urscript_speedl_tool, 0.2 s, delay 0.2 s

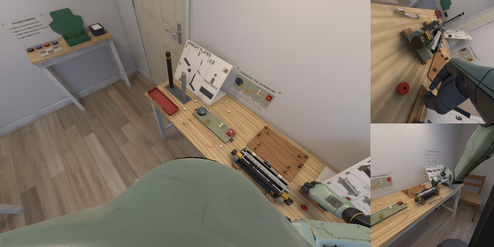R 603 763 92, 31 89 33, -61 -8 79, 10, tips 20 36 148, 21 76 150, 8 53 89, -13 48 80. Base. Camera 801, 0 84 54, 100 0 0

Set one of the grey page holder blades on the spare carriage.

speedl(in_tool([0.000, 0.000, 0.000, 0.00, 0.00, 0.00]), a=5)
rq_move(241)
set_thumb([0.000, 0.019, 0.000])
set_index([0.001, -0.021, 0.000])
set_middle([0.000, 0.000, 0.000])
set_ring([0.000, 0.000, 0.000])
set_base([0.000, 0.000, 0.00])
